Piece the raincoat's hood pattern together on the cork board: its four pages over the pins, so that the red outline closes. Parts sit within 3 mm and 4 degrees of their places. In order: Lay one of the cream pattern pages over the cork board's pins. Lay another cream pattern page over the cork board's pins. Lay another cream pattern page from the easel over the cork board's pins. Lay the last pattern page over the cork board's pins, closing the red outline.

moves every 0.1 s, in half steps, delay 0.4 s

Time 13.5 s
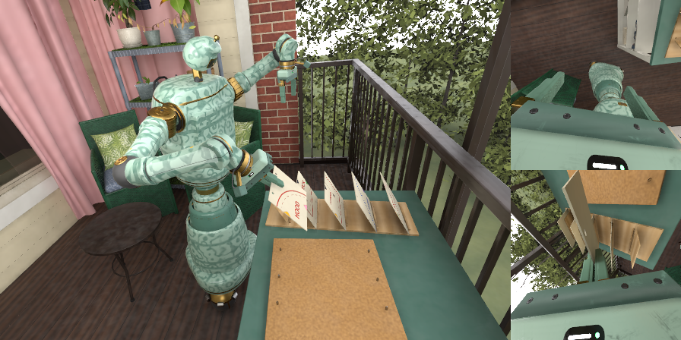C529 R511607418569568524428569510001e404585422 L532581562500600500452500413110e530543633

R508568471499500496500
R503548486
R501530496
R500514500
hold
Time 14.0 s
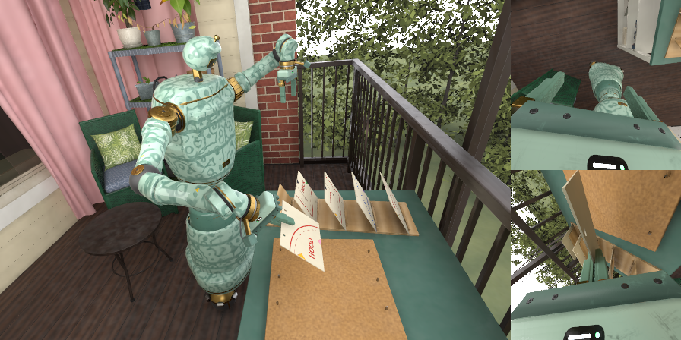C529 R516628398575561526435576508001e414595424 L532581562500600500452500413110e530543633

R500498502
hold
R500500502
R504506501498500500500
R508512502
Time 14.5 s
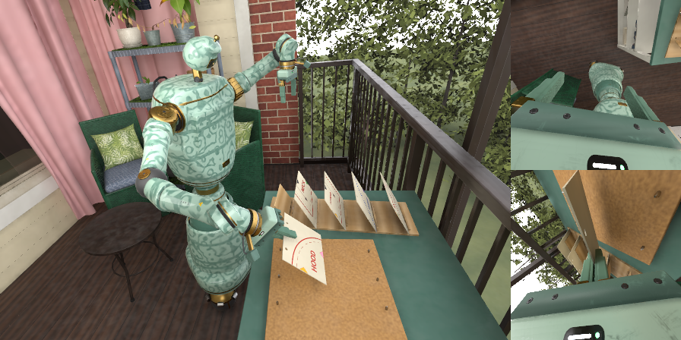C529 R516634397575561525436576508001e415596425 L532581562500600500452500413110e530543633

R506518501
R504522501
R502520500
R500516500
R500510500498500500500
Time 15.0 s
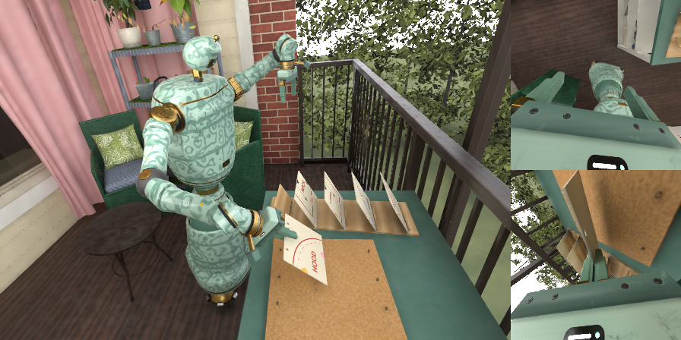C529 R517635398575561525436577507001e416597425 L532581562500600500452500413110e530543633

R500506500
hold
hold
hold
hold
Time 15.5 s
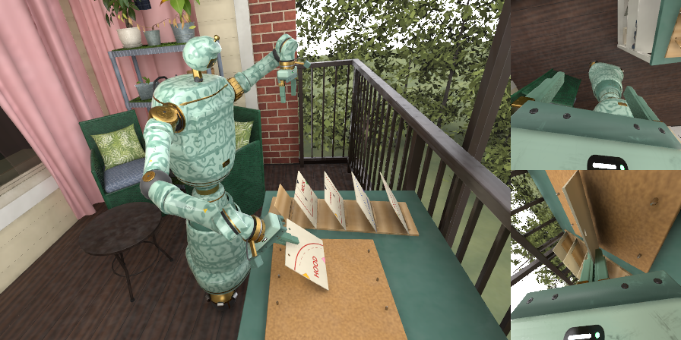C529 R518640398575561525436577507001e417599426 L532581562500600500452500413110e530543633

R498498502
hold
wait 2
R500498500500500500532
hold
hold
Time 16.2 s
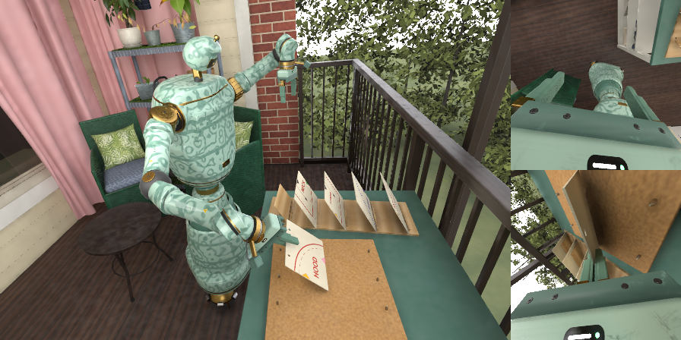C529 R517640398576561524436577507001e417599426 L532581562500600500452500413110e530543633

hold
R498500502500500500535
R494502501
R489506502500500500536
R487510503
R485514503500500500512
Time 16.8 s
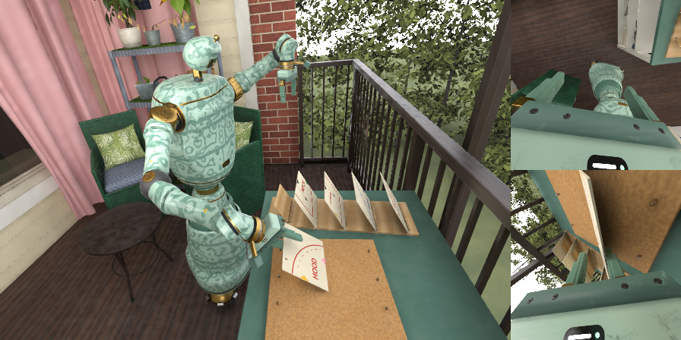C529 R518640398576561524436577507048e417599426 L532581562500600500452500413110e530543633

R484514501
R484512501
R483508503
R481502504
R476498505
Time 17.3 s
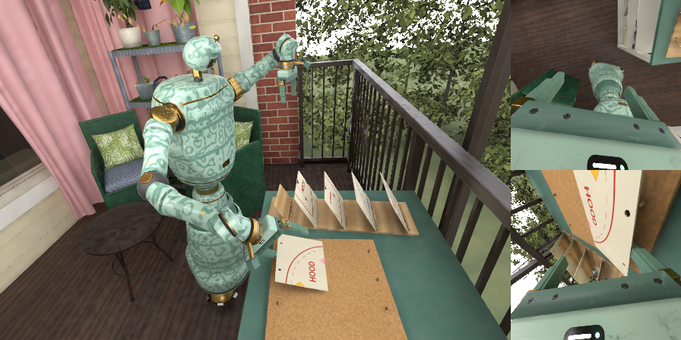C529 R515642398576561524436577507110e414600426 L532581562500600500452500413110e530543633

R481496504
R489498502
hold
hold
hold
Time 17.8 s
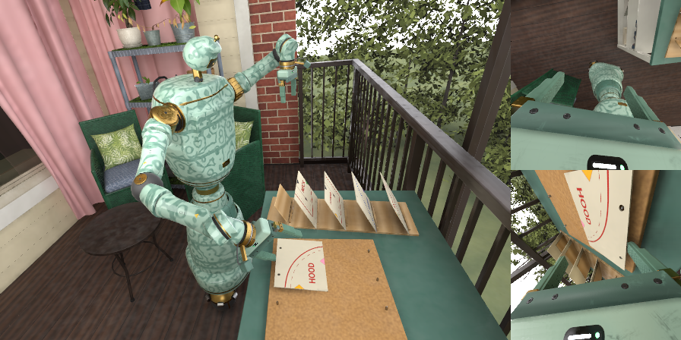C529 R510644399576561524436577507110e408600425 L532581562500600500452500413110e530543633

R500480502
R500462502
R501438506500502502500
R502428519497502504484
R507432546494506507500
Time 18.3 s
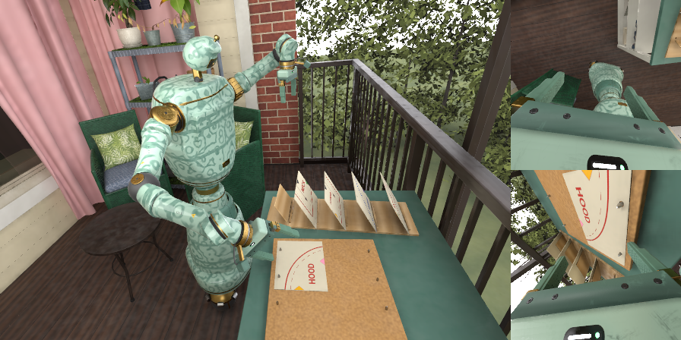C529 R509644399575561524436577507110e408600425 L532581562500600500452500413110e530543633

R511450574491512512476
R516466591489514514500
R516474597490514516484
R516478599492514517500
R516478599492516517484
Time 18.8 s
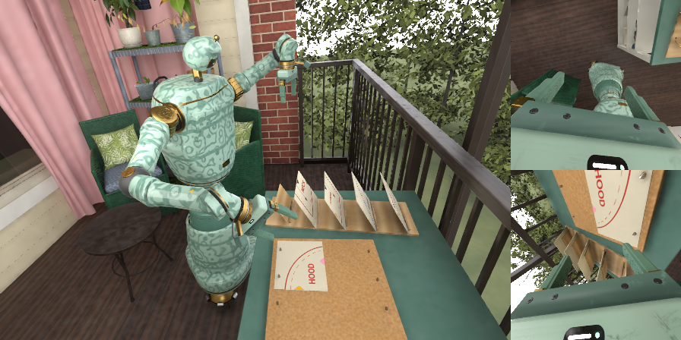C529 R510629405574565520433574507080e404594423 L532581562500600500452500413110e530543633

R516480599492516517500e547484498
R514478599492516519500
R514478599492516519500
R516480597494514519500
R520490588494514517500
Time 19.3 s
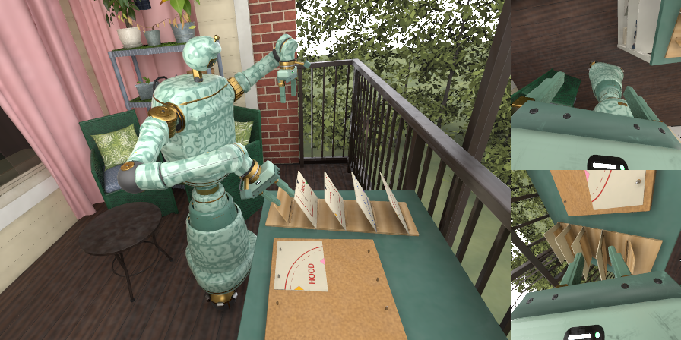C529 R515622433564577503423563510045e408588422 L532581562500600500452500413110e530543633

R521502576497512516500
R521516547498508510500
R520524521
R511520504500500502500
R504510499
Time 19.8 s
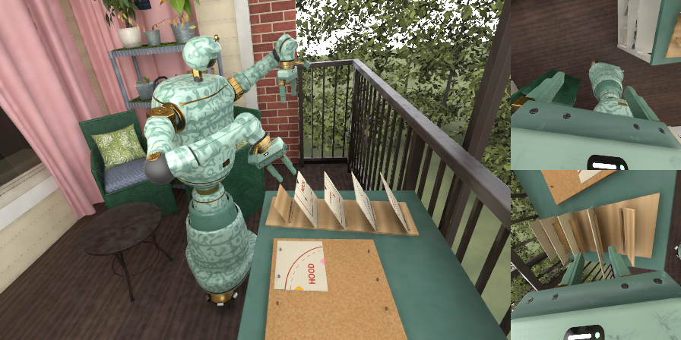C529 R519618454552585491417553516045e425584424 L532581562500600500452500413110e530543633

hold
hold
hold
hold
R506508499
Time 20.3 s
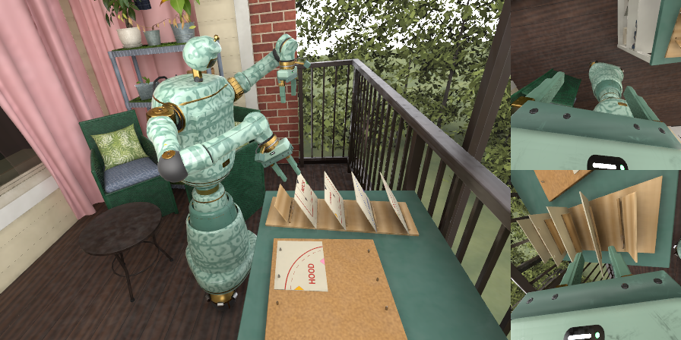C529 R522622459549587489415550518045e434585427 L532581562500600500452500413110e530543633

R513520499
R519532496
R522536494
R520534494
R515530497500500500485
R511520496
R508514500
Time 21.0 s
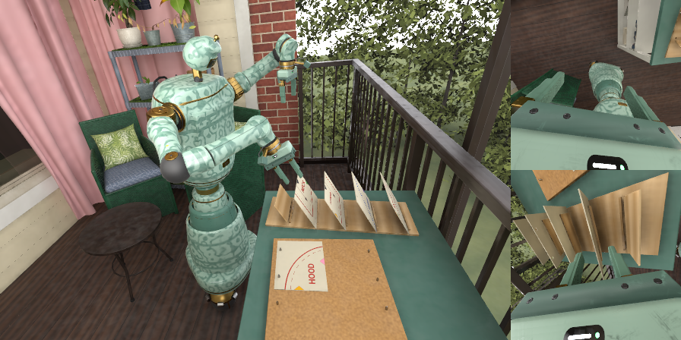C529 R525627458549587489415550518045e436588428 L532581562500600500452500413110e530543633

hold
hold
R498498500
R498498500500500500470
hold
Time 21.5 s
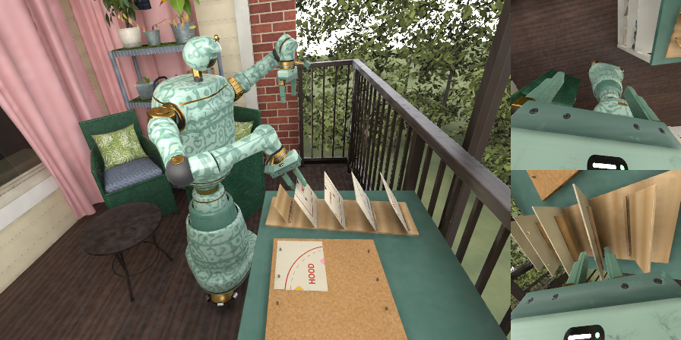C529 R529633457548587489415550518030e437591430 L532581562500600500452500413110e530543633

hold
hold
hold
hold
hold
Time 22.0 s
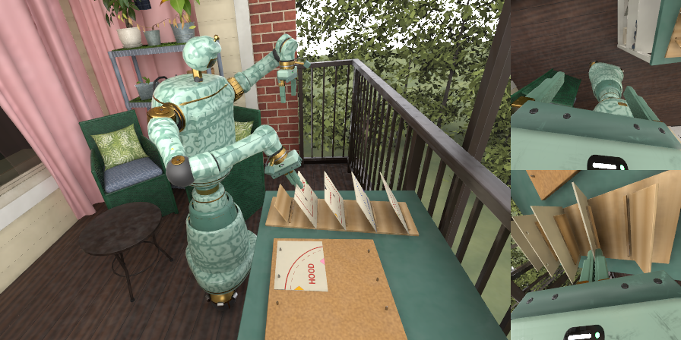C529 R529633457549587489415550518001e437591430 L532581562500600500452500413110e530543633

hold
hold
R498500502
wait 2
R494482501
R489462502
R485436505
R482418507
R478402506e494442491
R476394505e495436493
R476394507e495440495
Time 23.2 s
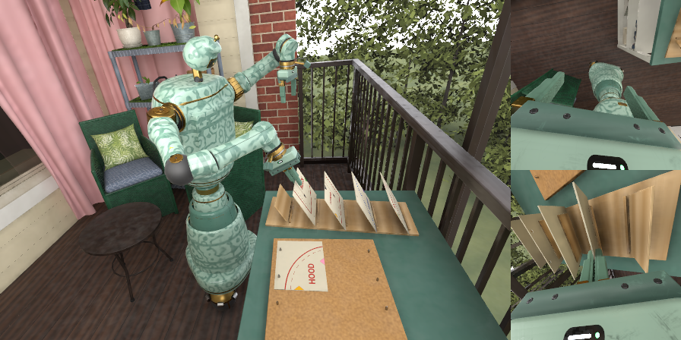C529 R527629457548587489415549518001e437589429 L532581562500600500452500413110e530543633

R478404508e496448497
R483422505e496456499
R487444503
R493468503
hold
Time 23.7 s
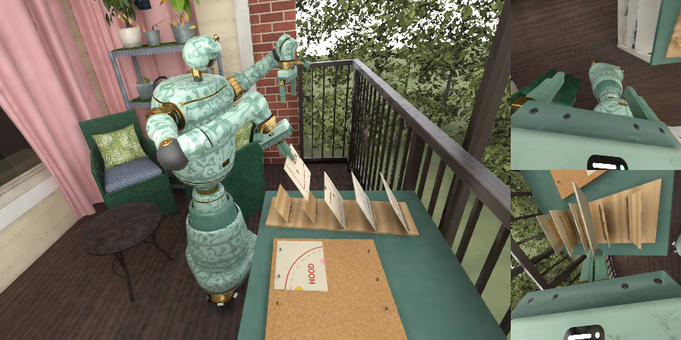C529 R522603459548587489415550518001e436576427 L532581562500600500452500413110e530543633

hold
R500500500500500498500
R498500500
hold
B500500501
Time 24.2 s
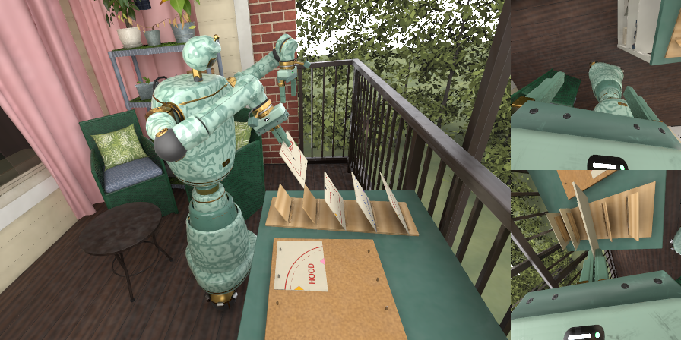C529 R520593459548587489415549518001e436568427 L532581562500600500452500413110e530543633

B503496508
B508490522
B514483538
B519477551
B523473560
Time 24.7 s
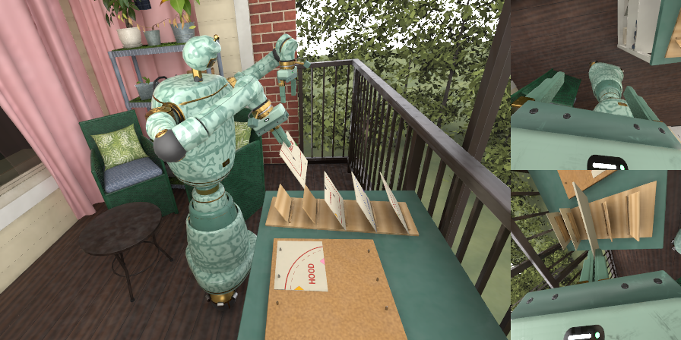C529 R520593459549587489415550518001e435569427 L532581563500600500452500412110e530543633

B524472565
B524472565
B523474561
B520477552
B514483539
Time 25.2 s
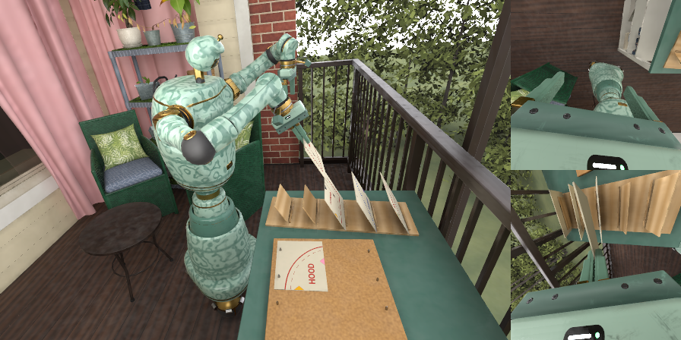C529 R538594464550587497414550504001e457569419 L534581568500600500467500406110e522543637

B508489523
hold
hold
hold
hold
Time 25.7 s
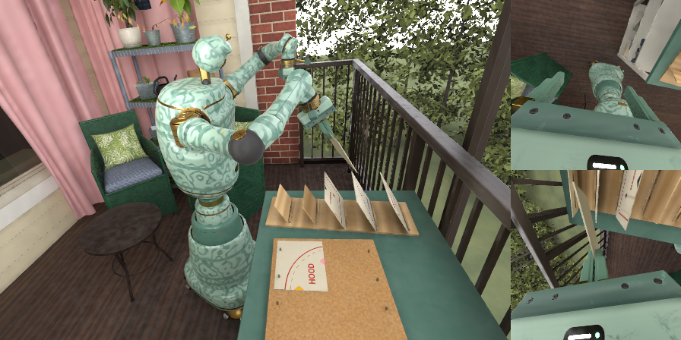C529 R559594473549587507414550487001e491569414 L534581574499600500485500401110e508543640

hold
R496498481500502498500
R494498460501502496500
R489498434502504492500
R487498414500506490500
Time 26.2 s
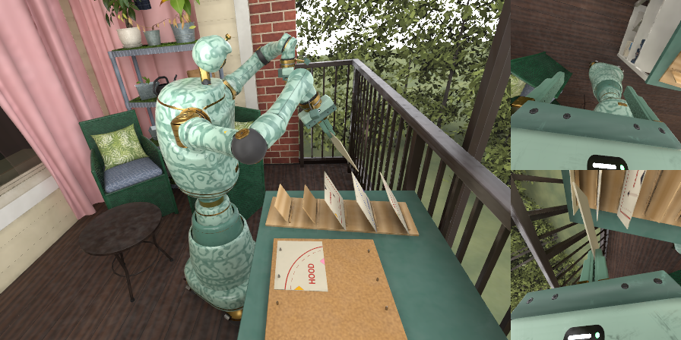C529 R559594473550587507414550487001e491569413 L534581574499600500485500401110e508543640

R484498399501506488500
R484496390501506488500
R483498386501506488500
R485498385501508488500
R485498385501508488500
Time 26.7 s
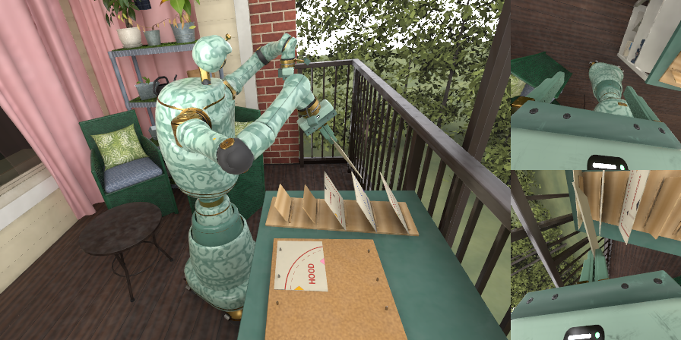C529 R556593455556583506418556491001e477572403 L534581574499600500485500401110e508543640

R483498384501508488500
R483502386499508485500
R483506386499508485500
R485514387501508488500
R485522388501508488500
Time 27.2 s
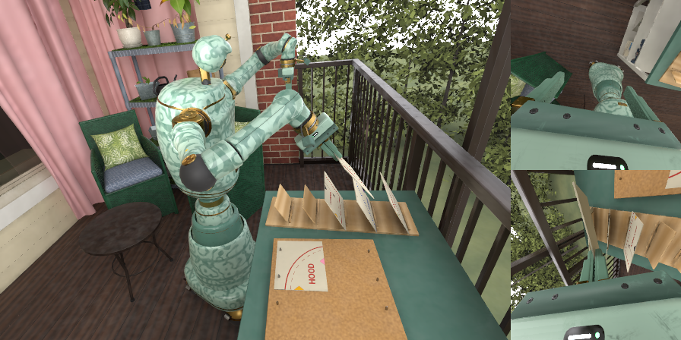C529 R553593429564577503423564496001e460575396 L534581574499600500485500401110e508543640

R484530390499506487500
R484536392499506487500
R485544397499508487500
R486550399498508489500
R486558403498506489500
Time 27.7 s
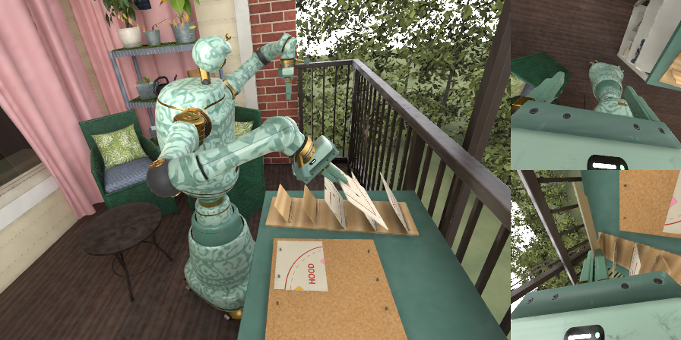C529 R550597399572569499431572501001e440575393 L534581574499600500485500401110e508543640

R485562405498506489500
R485564407498506489500
R486564409498506489500
R488568412498506489500
R491572418500506492500
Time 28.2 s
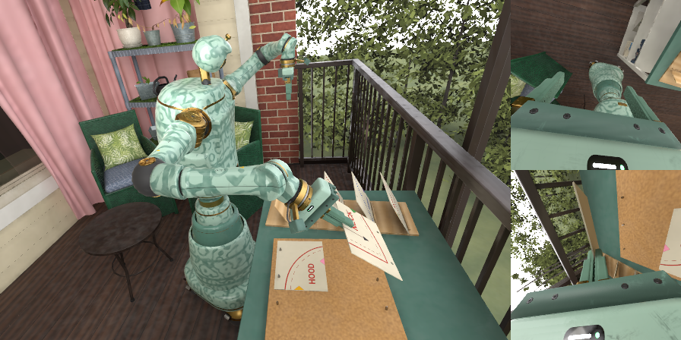C529 R546612370579561494440580504001e432574393 L534581574499600500485500401110e508543640

R492570439499504494500
R495564464499502496500
R499548485
R500530498
R500514502
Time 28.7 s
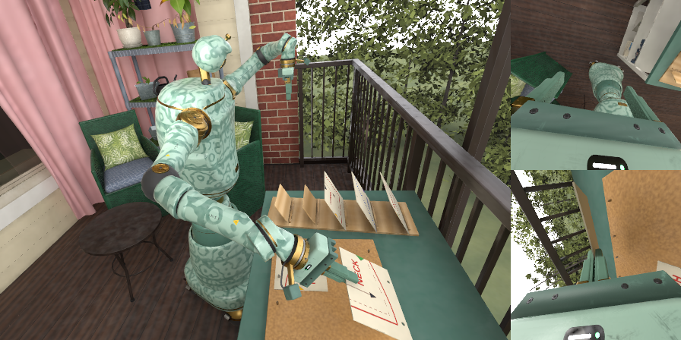C529 R543628350583554490446584507001e436578393 L534581574500600500485500401110e508543640

hold
hold
hold
hold
hold
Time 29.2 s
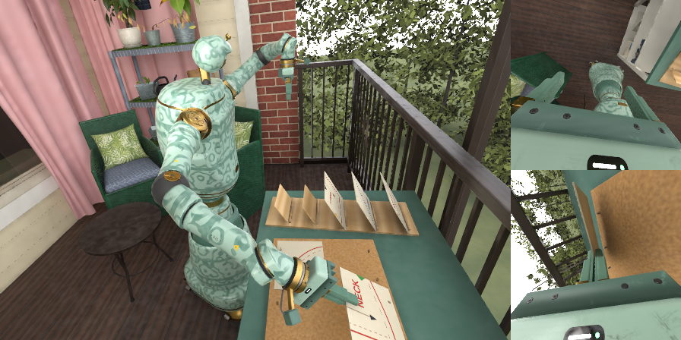C529 R543637347584553489447585506001e441584393 L534581574499600500485500401110e508543640

R502496500
hold
hold
R500500502500500498500
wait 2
R496506499
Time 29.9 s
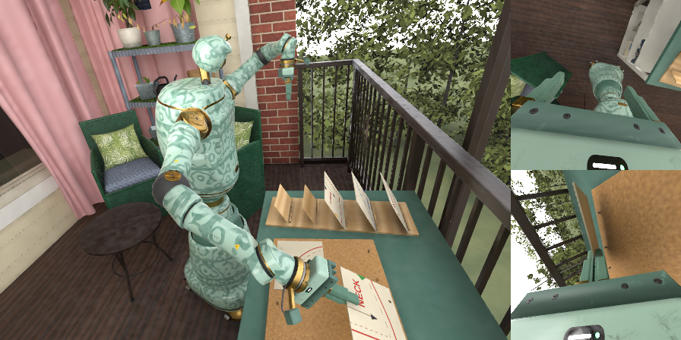C529 R543637347584553489447585506001e441584393 L534581574499600500485500401110e508543640

R494516501
R494520501
R496518499
R498514500
R500508500
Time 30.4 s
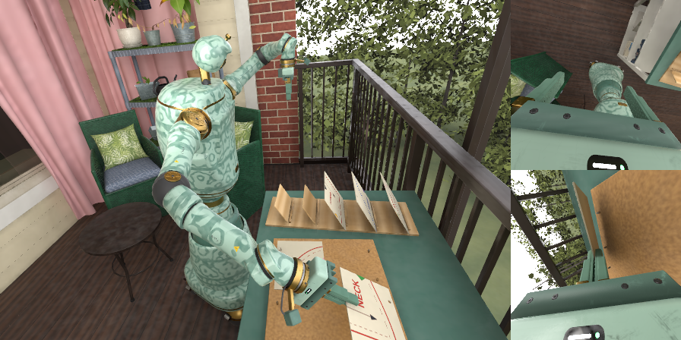C529 R543638347584553489448585507001e441584393 L534581574499600500485500401110e508543640

hold
R500500502
hold
hold
R498500500500500500532
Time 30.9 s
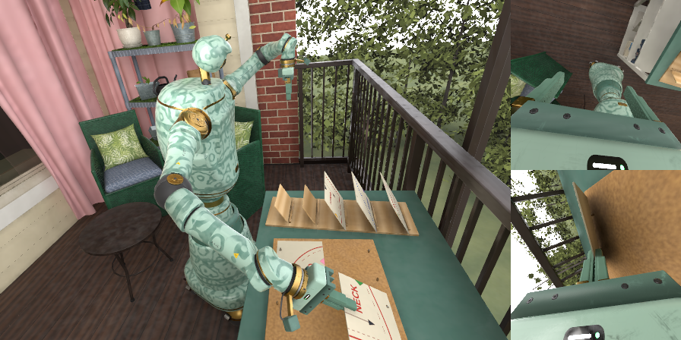C529 R542642347584553489448585507001e442586394 L534581574499600500485500401110e508543640

hold
hold
hold
R500498500500500500535
hold
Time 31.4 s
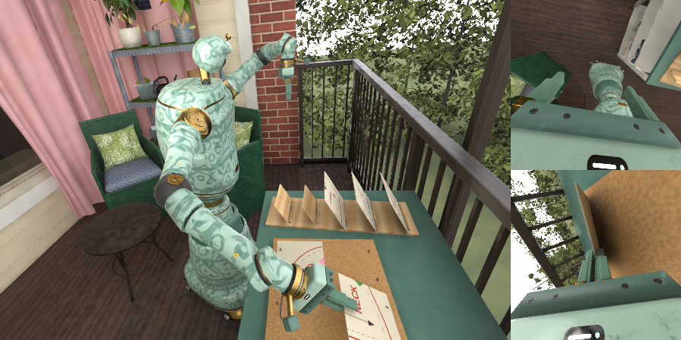C529 R542642347584553489448585507033e442586394 L534581574499600500485500401110e508543640

R498500502500500500536
R496500501
R496500501500500500512
R496500501
R496502501
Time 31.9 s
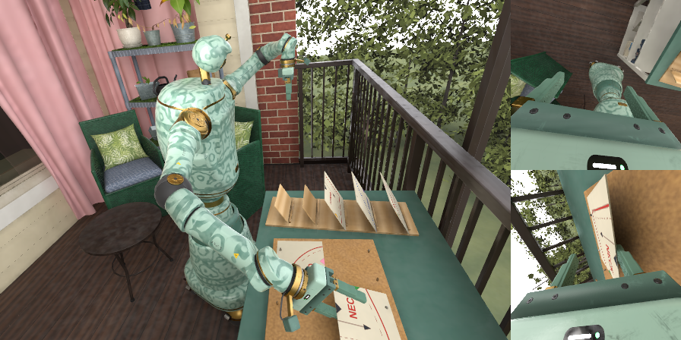C529 R542642347584553489448585507098e442586394 L534581574499600500485500401110e508543640

R490500500
R485500501
R479498504
R476496505
hold
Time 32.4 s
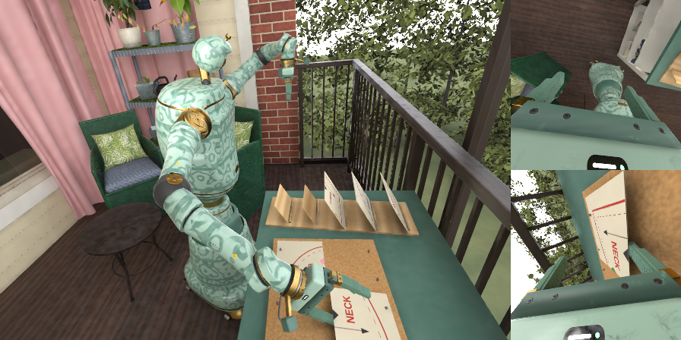C529 R541643347584553489448585507110e441586393 L534581574499600500485500401110e508543640

R494498501
hold
hold
R498482500
R500462502
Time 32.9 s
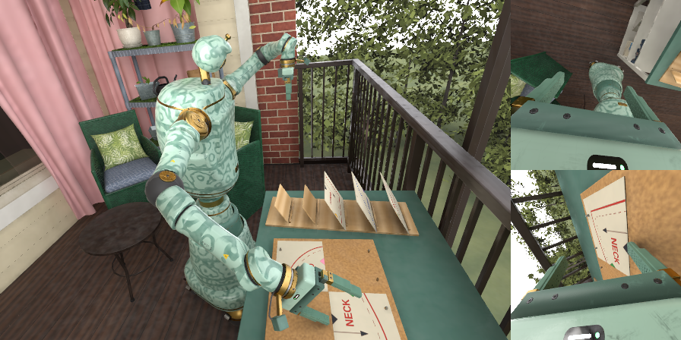C529 R537643348584553489448585507110e437583393 L534581574499600500485500401110e508543640

R501438506
R507424518502498502484
R522428543505496505500
R537442569509496508473
R546456585510496510500
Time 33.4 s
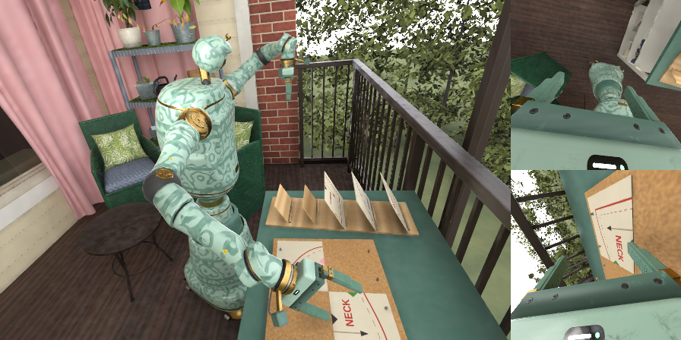C529 R537636348584553489448585507110e435580393 L534581574499600500485500401110e508543640

R549464590510496510484
R550468592510496510500
R550470592510496510483
R550476594510496512500e541510500
R550480594510496512500
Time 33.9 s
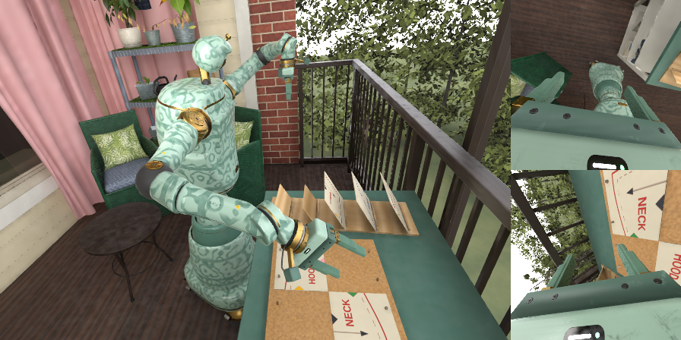C529 R546622365581559496441580510062e434577393 L534581574499600500485500401110e508543640

R551482597510496512500
R551490597512496513500
R551490597510494512500
R551494597510494512500
R551498599510496512500
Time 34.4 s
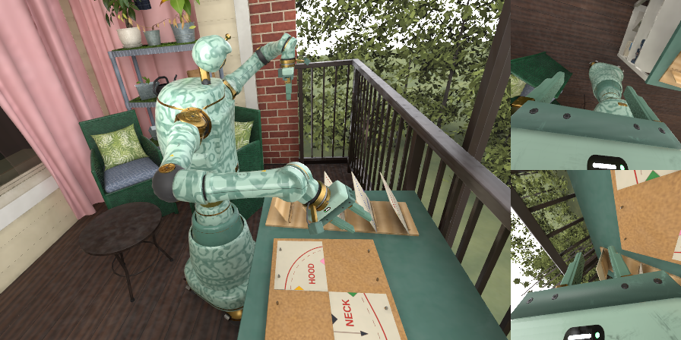C529 R558616387575567503434574514045e443579393 L534581574499600500485500401110e508543640

R551500599510496512500
R551500599510494512500e577500531
R551500597510494512500
R551500597508496512500
R549502596508496512500
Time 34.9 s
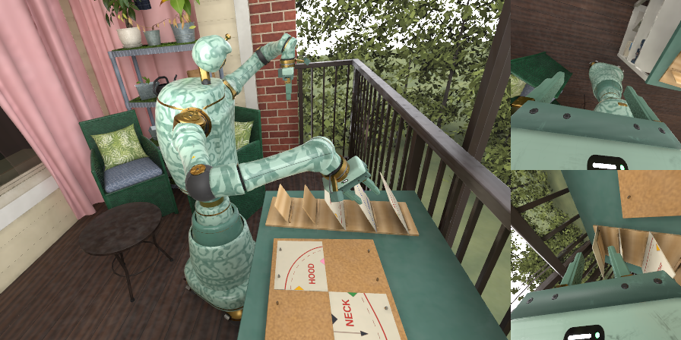C529 R571614413566574512425564517045e461583397 L534581574500600500485500401110e508543640

R550512584506496511500
R547520567506496509500
R537526538
R525526516
R512520502500500500500
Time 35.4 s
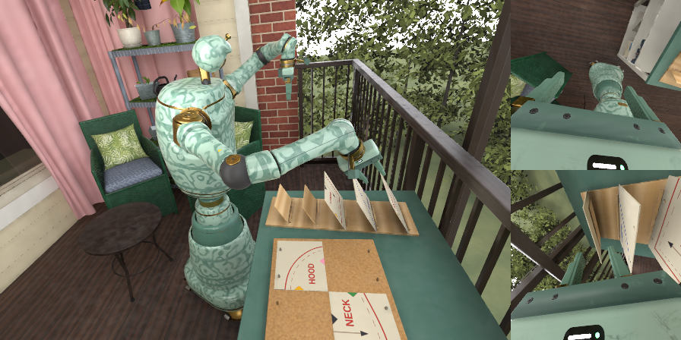C529 R586616439556580521417553518045e486583410 L534581574500600500485500401110e508543640

R504510499
hold
hold
hold
hold
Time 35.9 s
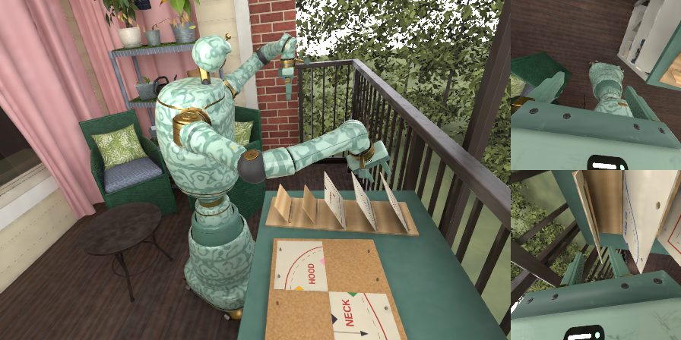C529 R592621445553581523415550518045e492585416 L534581574499600500485500401110e508543640

hold
R498500500
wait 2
R498498500
hold
R498500500
R503508496
R508520493
R512530490
R517536489
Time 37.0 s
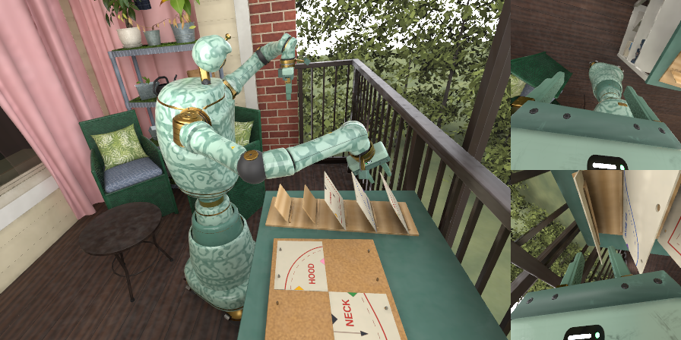C529 R592621444553581523416550518045e492585415 L534581574499600500485500401110e508543640

R518534492
R515528495500500500485
R511518498
R507512497
R502506498
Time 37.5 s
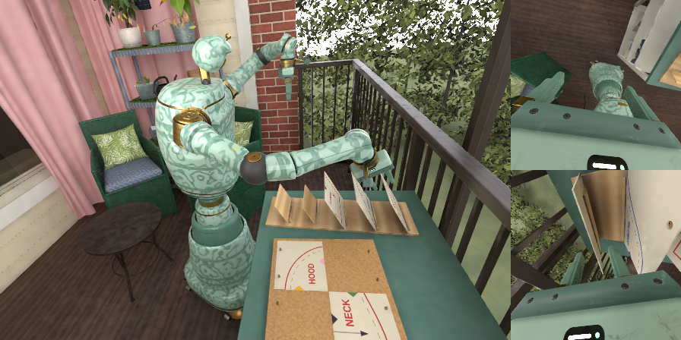C529 R595628442553581523415550518045e493587418 L534581574499600500485500401110e508543640

hold
hold
R498498500500500500470
hold
hold
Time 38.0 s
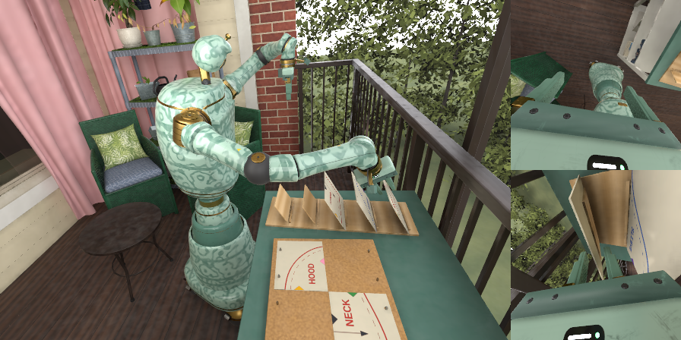C529 R597632442553581523415550518030e496590420 L534581574499600500485500401110e508543640

hold
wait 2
R498482502
R498460502
R498432500
R493416494500500498500
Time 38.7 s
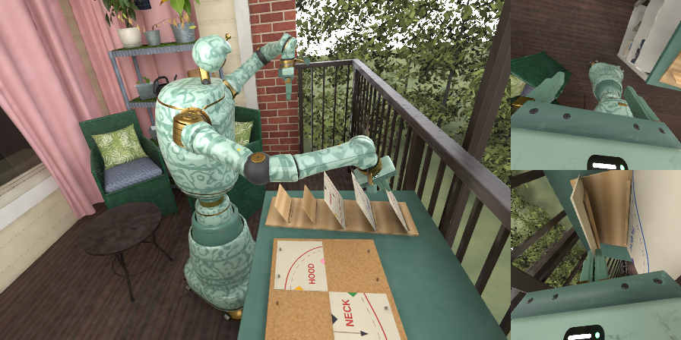C529 R597632442553581523415550518001e496589420 L534581574499600500485500401110e508543640

R476412479499500494500
R456422458499498487500
R437448438495496483500
R425476427496496479500
R420494424496496479500
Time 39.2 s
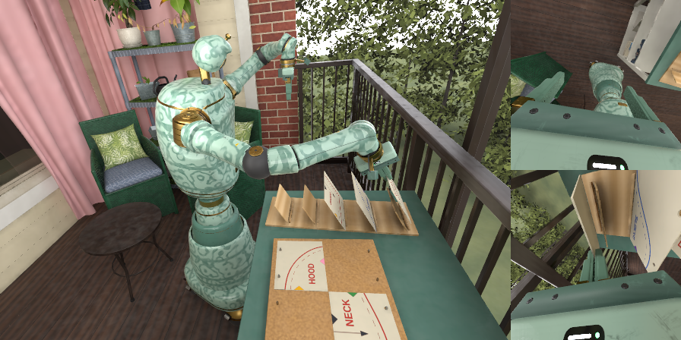C529 R596618441554581523416551518001e495584419 L534581574499600500485500401110e508543640

R418500422496496479500
R420502422494494478500
R420508424496494479500
R419514426496496479500
R421522426496496479500
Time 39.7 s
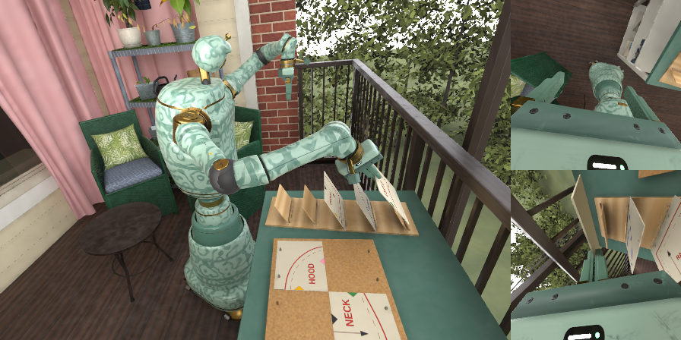C529 R579609424566572522425565514001e475583403 L534581574499600500485500401110e508543640

R425532429496494479500
R430544434498494481500
R442564445497496485500
R458580456499498487500
R475582474500500492500
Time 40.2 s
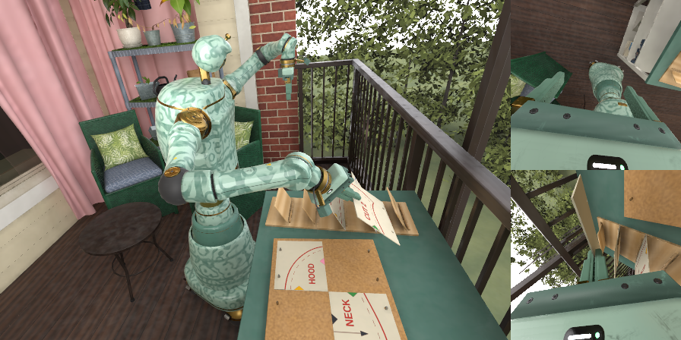C529 R559613405578558523439578509001e446582393 L534581574499600500485500401110e508543640

R488572487
R496550497
R500530502
R500512502
hold
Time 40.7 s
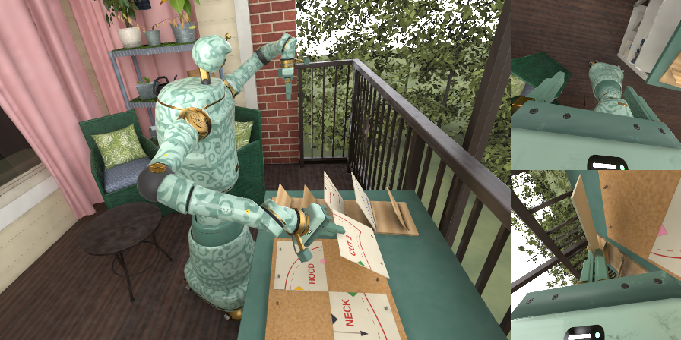C529 R547631393583550524448585507001e434578393 L534581574499600500485500401110e508543640

hold
hold
hold
hold
R500498502
hold
